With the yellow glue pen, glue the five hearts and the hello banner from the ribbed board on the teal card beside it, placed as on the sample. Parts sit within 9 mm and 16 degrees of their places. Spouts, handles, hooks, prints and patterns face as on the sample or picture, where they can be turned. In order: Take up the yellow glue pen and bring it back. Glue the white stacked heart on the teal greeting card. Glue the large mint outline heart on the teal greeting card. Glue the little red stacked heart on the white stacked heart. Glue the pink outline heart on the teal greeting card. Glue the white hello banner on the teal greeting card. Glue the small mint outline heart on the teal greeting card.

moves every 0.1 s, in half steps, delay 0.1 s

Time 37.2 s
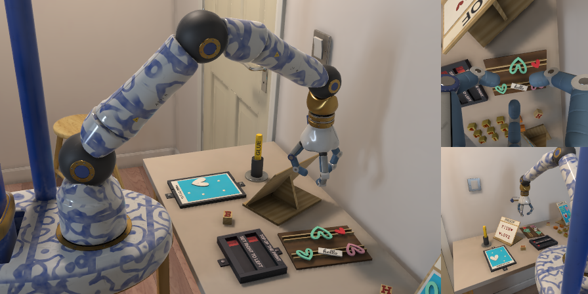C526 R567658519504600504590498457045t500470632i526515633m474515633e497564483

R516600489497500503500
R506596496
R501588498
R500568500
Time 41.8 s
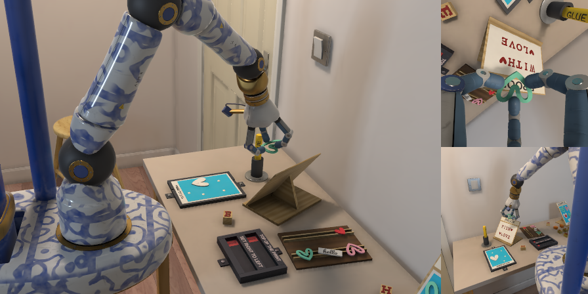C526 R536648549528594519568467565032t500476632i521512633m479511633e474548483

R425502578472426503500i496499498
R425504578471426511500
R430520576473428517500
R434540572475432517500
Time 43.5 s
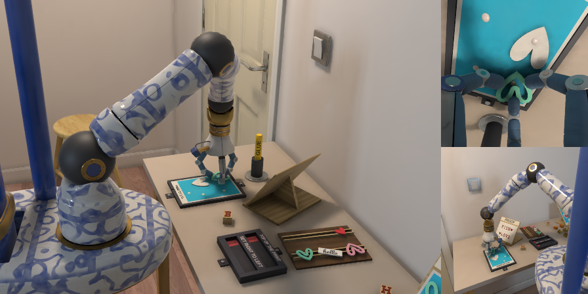C526 R506691579500600500478500598032t500476632i521512632m479511633e500579514

R502504496500498500500
R502508496
R502508496
R501508498500498500500
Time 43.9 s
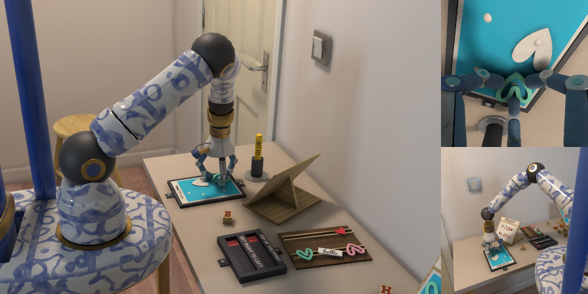C526 R506692578500600500478500597032t500476632i521512632m479511633e500580514

hold
Rt500501500i498498499m503499498
Rt500501500i499499500m501500500
Rt500499500i501500500m499500500
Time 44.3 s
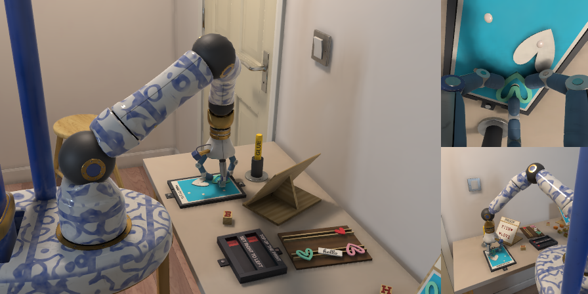C526 R506693578500600500477500597032t500476632i521512632m479511633e500580514

Rt500498500i501501500m499501500
Rt500497500i502502500m498501500
Rt500496500i504502500m496503500
Ri503502500
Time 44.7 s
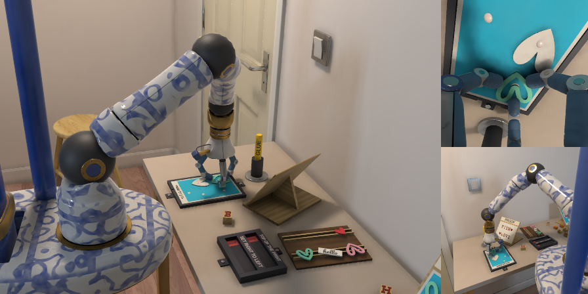C526 R506693578500600500477500597036t500474633i522513633m477512633e500580514

hold
hold
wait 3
R500486500
R500470500t500505500i498498500m503499499
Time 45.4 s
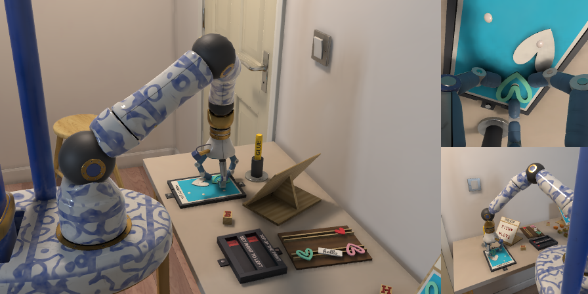C526 R506693578500600500477500597042t500471632i525515633m474514633e500580514

R500444500t500507500i496497500m505498499
R501424498i496497500
R503410497i496498500m504498500e484460467
R506406496501502498500t500499499i498499499m502499499e483460464
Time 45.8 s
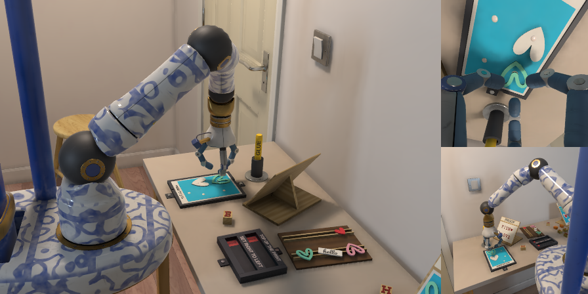C526 R506681578500600500477500597033t500477632i522512633m478513632e498574511

R515408491503504497500t500500499i497499498m502498499e477458462
R522410484504506495500t500498500i499500500m500499500
R534418471507510490500t500501500i498499499m502499499
R548428460510512487500t500501501i500500501m501500501
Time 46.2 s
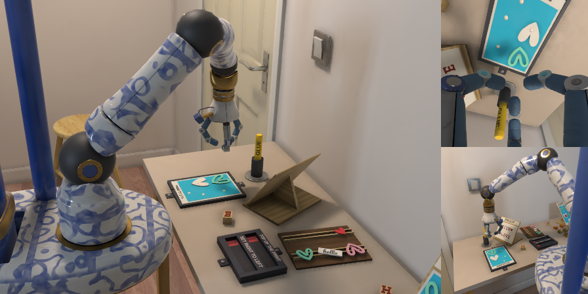C526 R509661576503600502479498598029t500477632i519511631m480511632e493564502

R562446448514516482500t500501500i499499500m502499500
R575464439516518479500t500500501i501500501m500500501
R579482434517520481500
R581494433516520483500
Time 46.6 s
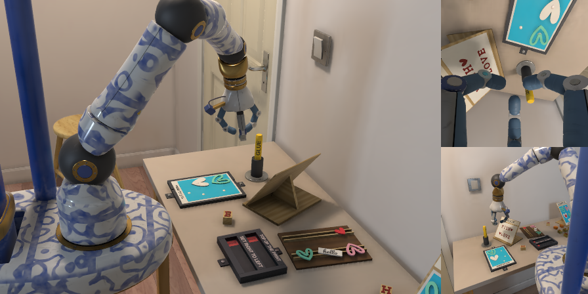C526 R523649565517598511490490599027t500478632i519511632m482511632e484554490

R583500434514520487500
R582500435512520492500
R583500434510520498500e521510461
R583500434505520504500
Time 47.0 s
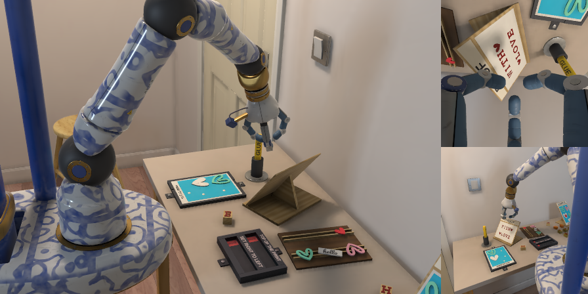C526 R541648551528594519504479598028t500478633i519511632m481511632e482552481

R583500434500520511500
R584500436495520515500
R586502437494520519500
R586508437490520524500
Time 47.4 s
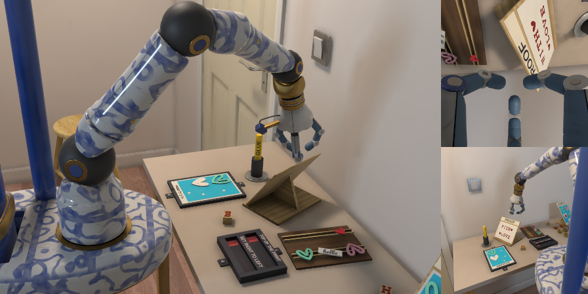C526 R560648536523596516520479596028t500478633i519511632m481511632e491558474

R582524442488518523500
R575546448487518520500
R558568456488514517500
R543584466490510513500
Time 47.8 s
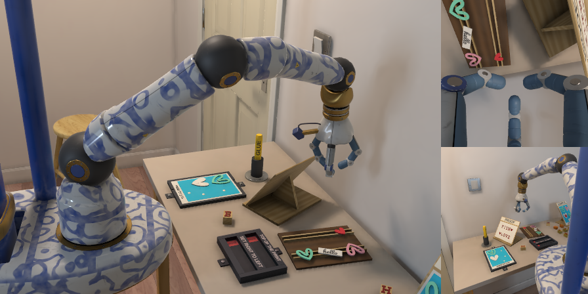C526 R577653523507600506536492593028t500478633i519511632m481511632e506574476

R529592478492508508500
R518598488
R509598495498502499500e524552500
R503590499
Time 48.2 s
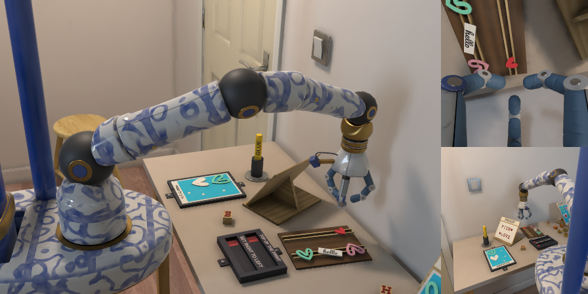C526 R584673517500600500542500591028t500478633i519511632m481511632e516589479

R500570500
R497544501
R498520499
hold
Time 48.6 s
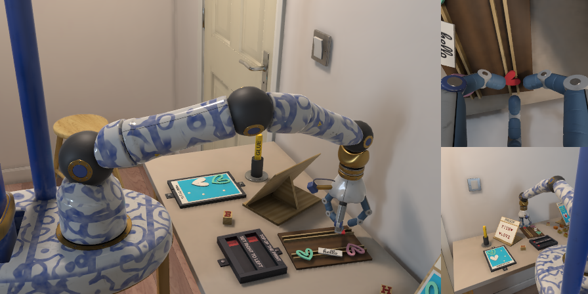C526 R585689517500600500542500591028t500478633i519511632m481511632e519597480

hold
hold
hold
R500504496
R498508490500502500500
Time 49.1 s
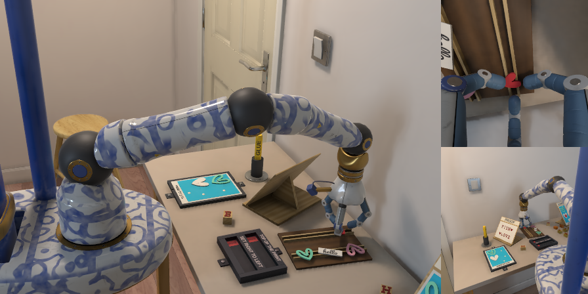C526 R585690517500600500542500591028t500478633i519511632m481511632e519597479

R498510490
R500510496
hold
hold
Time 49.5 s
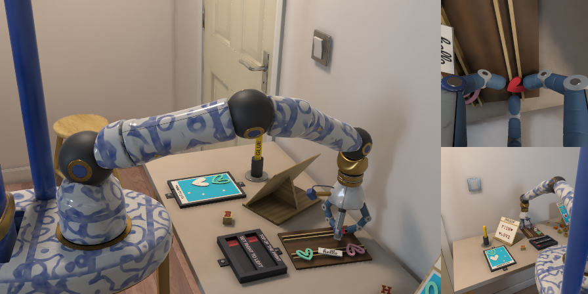C526 R584692515500600500543500590028t500478633i519511632m481511632e519598478

Rt500503500i498499500m502499500
Rt500505500i496498500m504498500
Rt500505500i496498500
Rt500504500i496498500m504498500
Rt500504500i496498500m504497500
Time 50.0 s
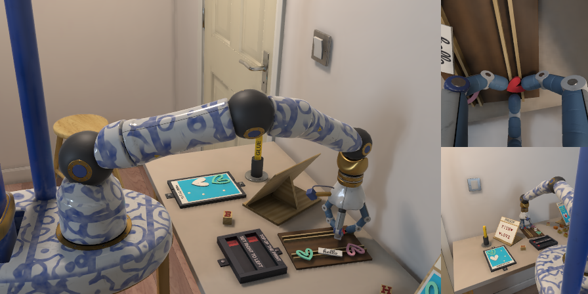C526 R584692515500600500543500590021t500482633i516509633m484509632e519598479

Rt500499500i499500500m500499500
Rt500501498i497498498m503498498
hold
Rt500502499
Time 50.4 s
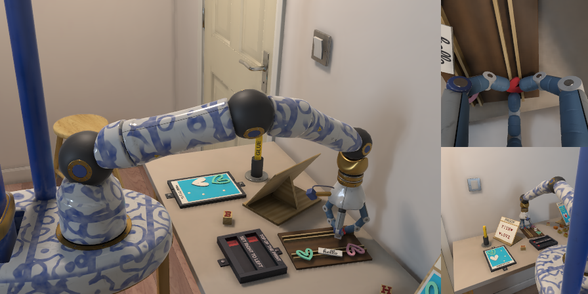C526 R584692515500600500543500590015t500484632i514508632m487507632e519598479

hold
hold
R500492500
R500480500t500502499
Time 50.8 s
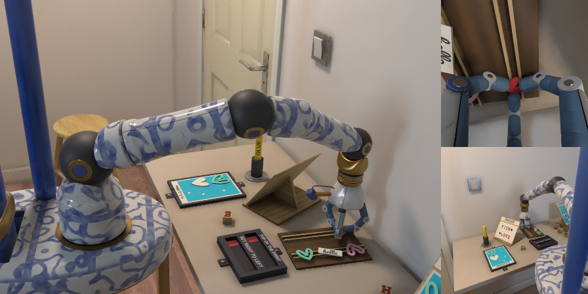C526 R584692515500600500543500590015t500484632i514508632m487507632e519598479

R500456500
R500432500
R497416501
R495410502500502500500
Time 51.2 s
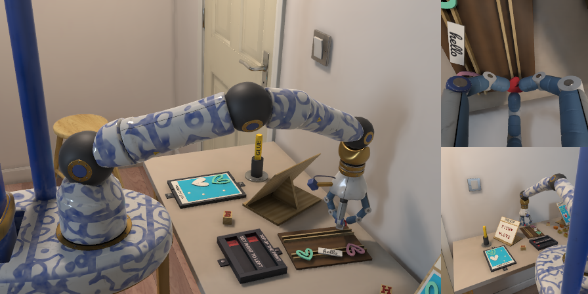C526 R584683515500600500543500590015t500484632i514508632m487507632e517593478

R488408508503508499500
R479410513504512495500
R463416521506520492500e459432484
R450424531508528491500e446424483
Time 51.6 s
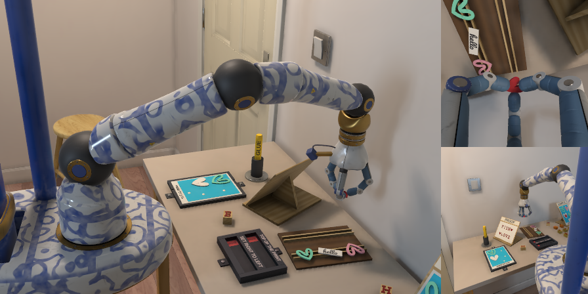C526 R582663517503600502548497588015t500484632i514508632m487507632e511581477

R435440539514536489500
R420456548519542486500
R412476551521546487500
R407490553523548488500
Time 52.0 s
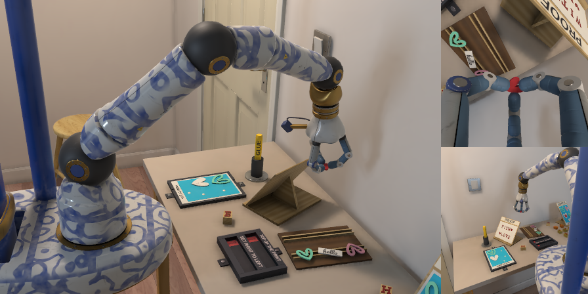C526 R568650526514599509568483571015t500484632i514508632m487507632e497563475

R408498556523548492500
R409498554521548496500
R412500553519548502500
R410500557517548507500
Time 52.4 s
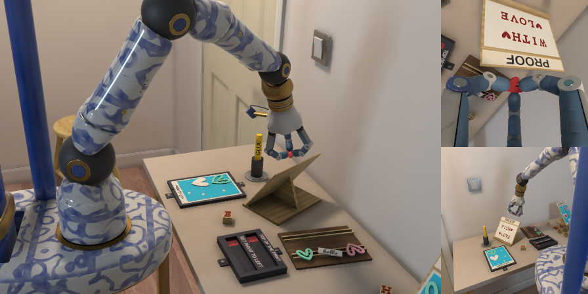C526 R548648538527595518587468539015t500484632i514508632m487507632e478550480

R410500557513548510500
R413500556511548516500
R413500556506548520500
R414500558503548523500
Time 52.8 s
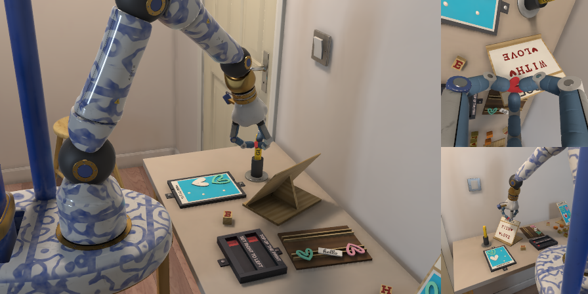C526 R528648550527595518596472501015t500484632i514508632m487507632e467545487

R414504558498548525500
R414510557495548526500
R420526555493546525500e527522544
R426544551492544523500
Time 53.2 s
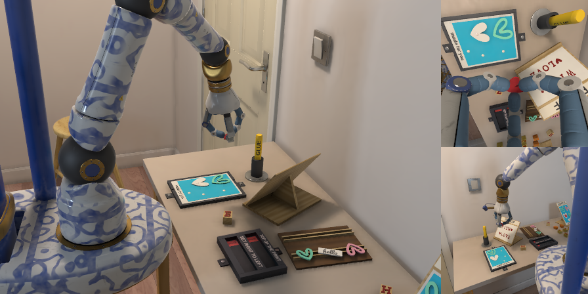C526 R509649563515598509593489466015t500484632i514508632m487507632e466546496

R439564541492536518500
R452580531494528515500
R467592521496518509500
R480598511498510504500
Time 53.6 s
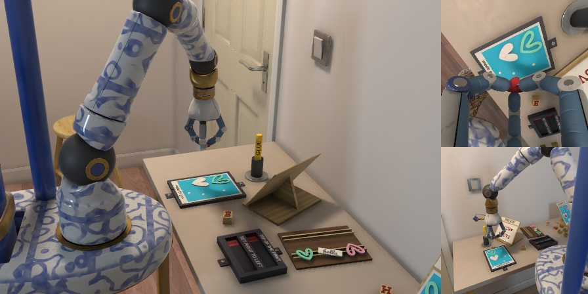C526 R495663572502600501581499442015t500484632i514508632m487507632e473554508

R489596504501506503500
R497590501
R500568500
R500542500e515522515
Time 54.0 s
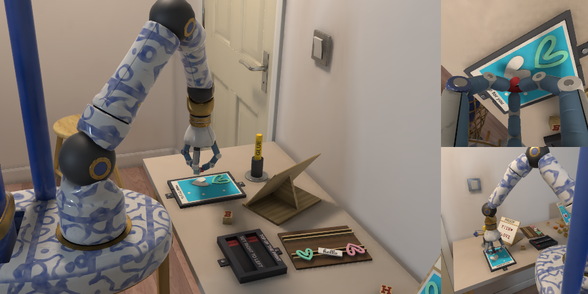C526 R492684573499600500578500437015t500484632i514508632m487507632e479563519

R501518498
hold
R500500500
hold
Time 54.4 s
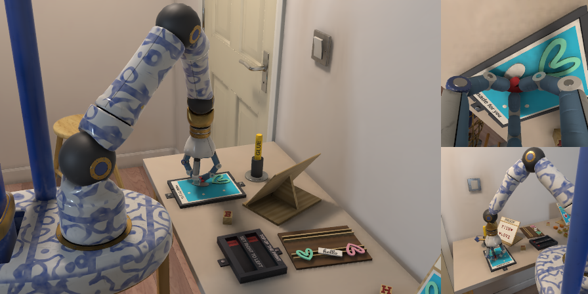C526 R492690573500600500578500437015t500484632i514508632m487507632e481566521

hold
hold
R500502500
R497508501
R497510501
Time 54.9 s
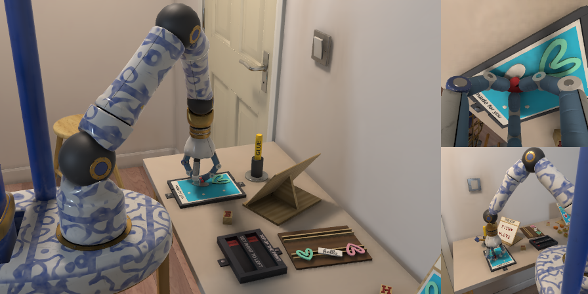C526 R492691574500600500578500437015t500484632i514508632m487507632e481566521

R500508500
R500504500498502499500
Ri498499499m502499499
R500500500500500500500t500501500i499500500m501500500
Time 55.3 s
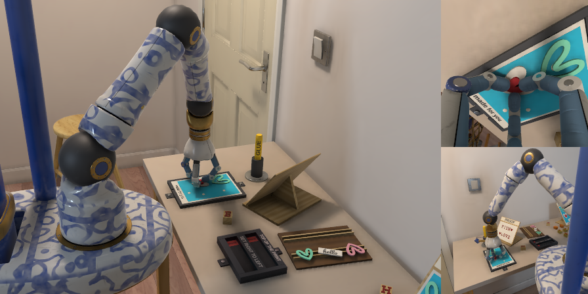C526 R492692574500600499577500437015t500484632i514508632m487508632e481567523

Rt500499500i501500500m499500500
Rt500498500i501501500m499501500
Rt500497500i502501500m498501500
Rt500496500i503502500m496502500
Ri503502500
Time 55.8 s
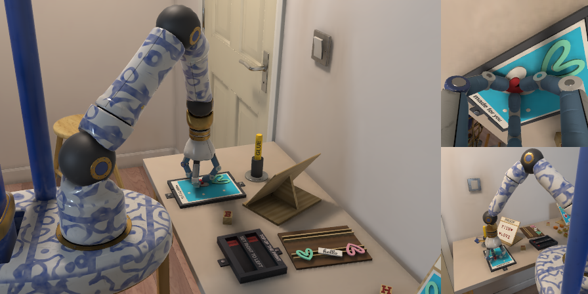C526 R492692574500600500578500437018t500482632i515508632m486508632e481567523

hold
hold
hold
R500486500
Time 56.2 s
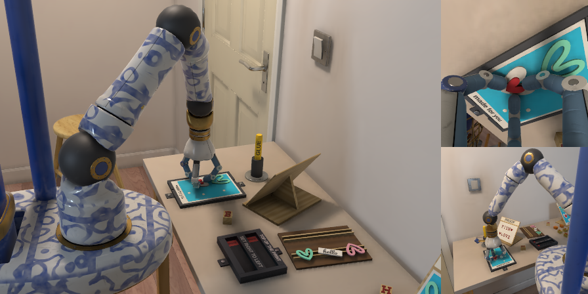C526 R492692574500600500578500437024t500480632i517510632m483510632e481567523

R500468500t500497500i503501500m497502500
R501442498t500493500i506503500m494504500
R502420494501500498500i506503500
R508410486502498496500
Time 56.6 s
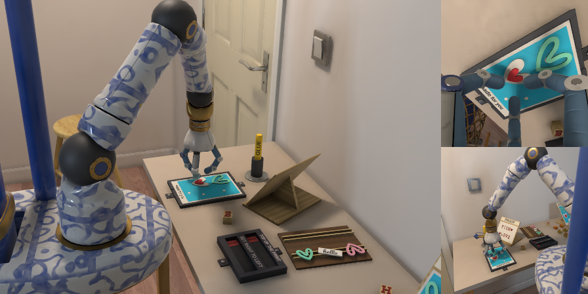C526 R492683573500600500578500437033t500475632i521512632m479512632e479564519

R516410474502496496500
R528422455503494493500
R538434438506492487500
R544450423505490485500
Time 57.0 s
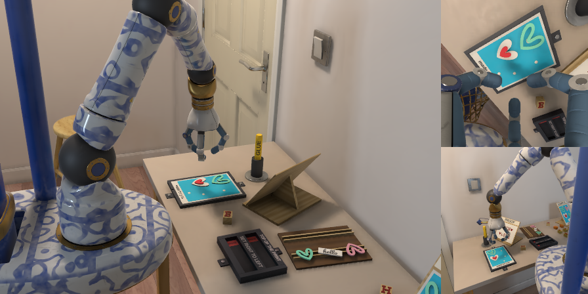C526 R497665566506600503580497440038t500473632i524513632m477514632e472552507

R553466414505488483500
R556482411506488481500
R555492408506488481500
R561498411503488482500
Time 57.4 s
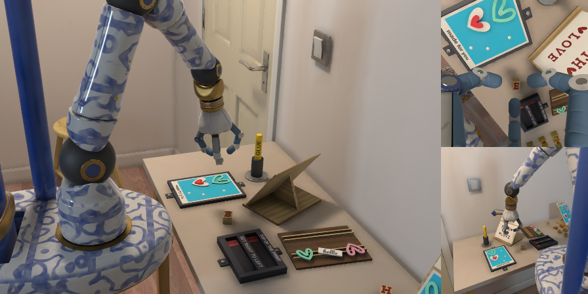C526 R508658547519598510584489447039t500473632i524513632m477514632e462545493

R566500413502488486500
R571500417500488489500
R577498422500488491500
R583500429496488494500
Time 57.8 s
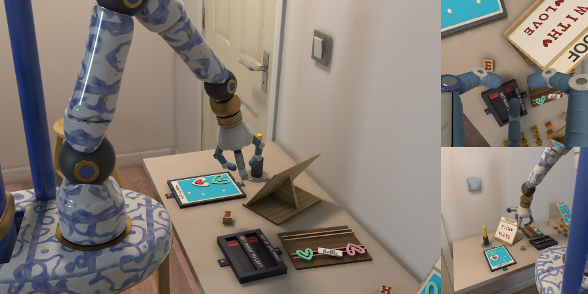C526 R524658529527595514587482455039t500473632i524513632m477514632e459543485

R587500435494488498500e552514470
R592500444492488503500
R598498449493486506500
R602500457492486509500
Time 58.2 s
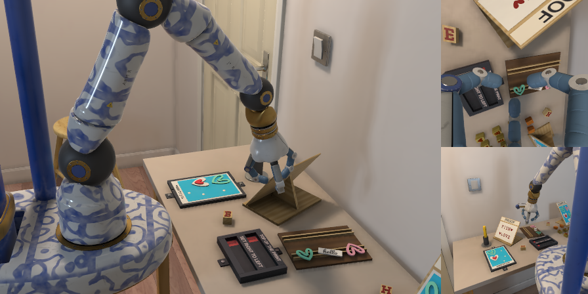C526 R543658515525596512591481464039t500473632i524513632m477514632e470546479

R604502462490488513500
R606506467489488515500
R605512469489488515500
R602526470489490515500
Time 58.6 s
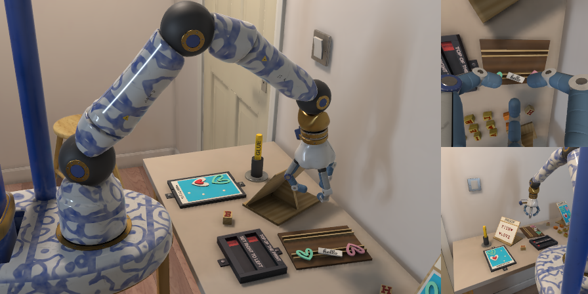C526 R566659507513599507596490475039t500473632i524513632m477514632e489557475

R594544473490490513500
R579566478492490509500
R559580484494492508500
R536592492
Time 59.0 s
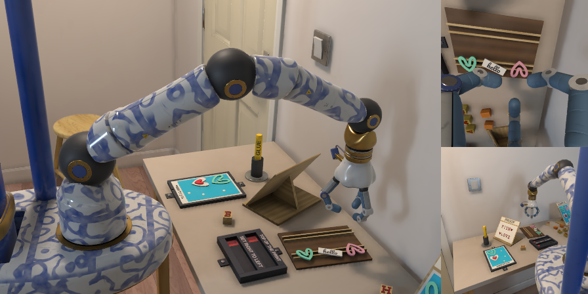C526 R584670501501600501598499483039t500473632i524514632m477514632e509578476

R518594499498498499500
R506572501
R502546501
R499522502
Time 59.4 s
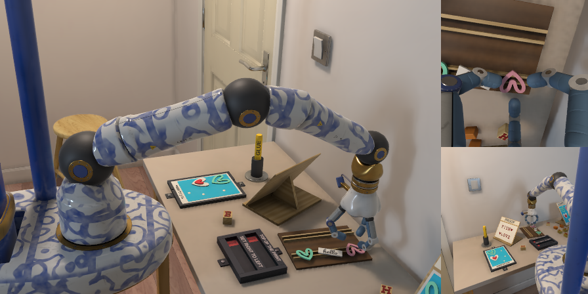C526 R588688500500600500599500484039t500473632i524514632m477514632e517592478

hold
hold
hold
hold
R498504495500502500500
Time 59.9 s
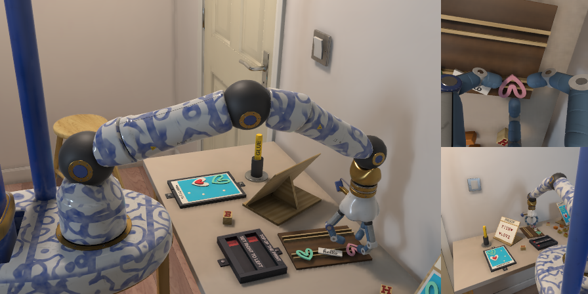C526 R588690500500600500599500484039t500473632i524513632m477514632e517593479

R498508490500504500500e501504487
R500510491
R500508496
R500504500
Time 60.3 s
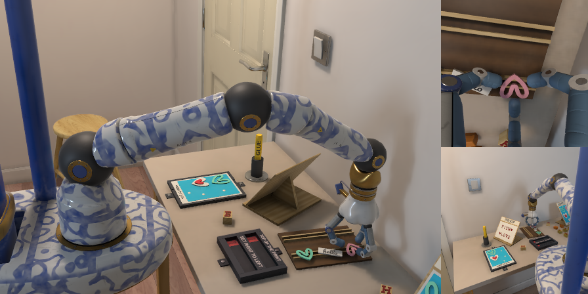C526 R588691498500600500598500482039t500473632i524514632m477514632e517594477

R500502500
Rt500504500i498499500m502499500
Rt500506500i496498500m504498500
Ri496498500
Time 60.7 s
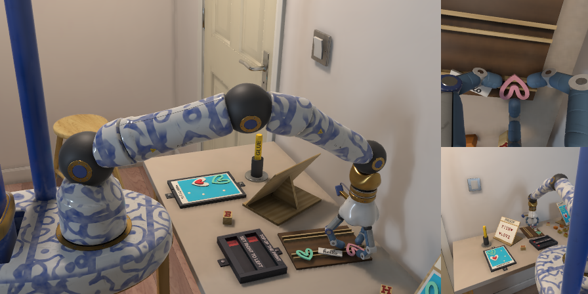C526 R588692498500600500598500482038t500474632i524513632m477513632e518594477

Rt500503500i496498500m504498500
Rt500502500i496498500m504497500
Rt500502500i496498500
Rt500498500i499500500m500499500
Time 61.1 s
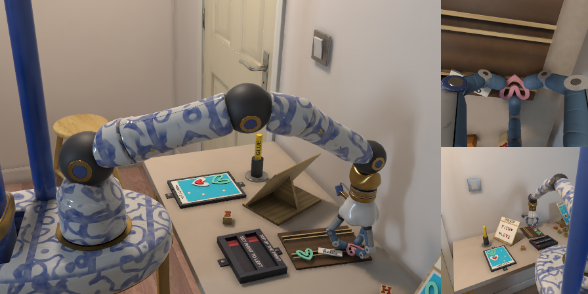C526 R588692498500600500598500482026t500479632i518511632m482511633e518594477

Rt500500499i498499498m502498498
Rm502499498
Rt500502499i497498498m503499498
Ri497498499m503499499
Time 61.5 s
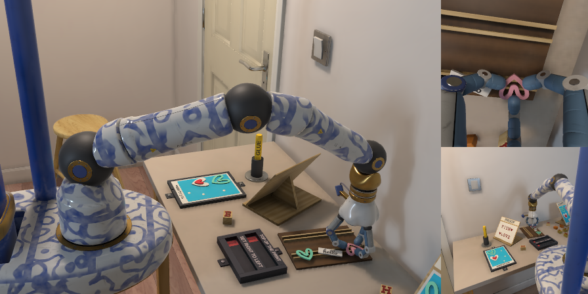C526 R588692498500600500598500482026t500478632i518510632m482510632e518594477

hold
hold
R500492500
R497480501
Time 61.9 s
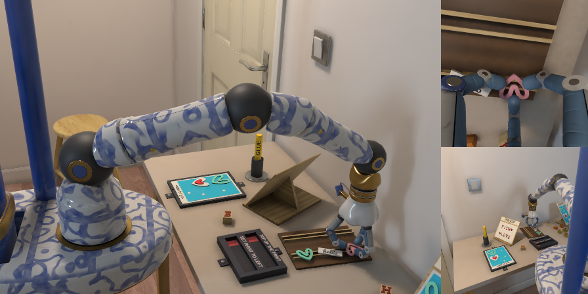C526 R588692498500600500598500482026t500478632i518510632m482510632e518594477

R491458500500498500500
R482442501501496498500
R455440502503488493500
R430448505503480488500
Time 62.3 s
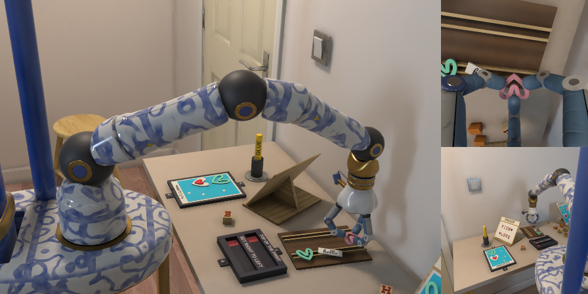C526 R585682499502600501599498485026t500478632i518510632m482510632e515588476

R410460507503476484500
R398474508503474484500
R394486508503472484500
R394494508501470483500
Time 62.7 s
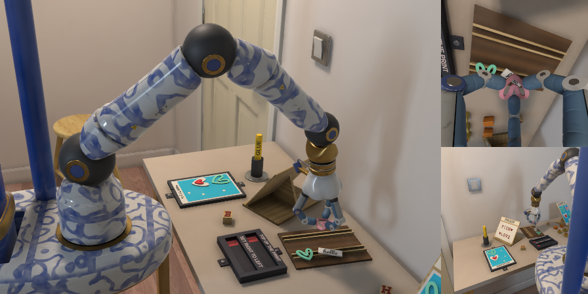C526 R565675500515599504599485503026t500478632i518510633m482510632e499566472

R394498513500470485500
R395500520497470486500
R400502531497468488500
R405500544495468491500
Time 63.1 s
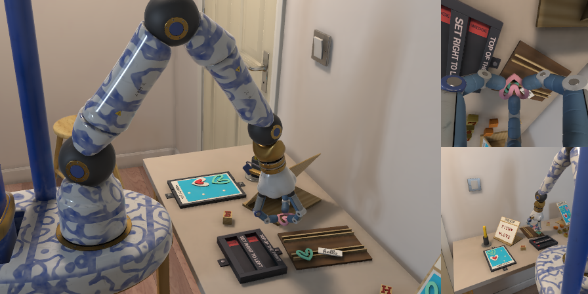C526 R543674504527596508592472526026t500478632i518510633m482510632e482552475

R414500557491468496500
R426502570489466500500
R438502582489466506500e491498531
R451500588488468508500e510506522
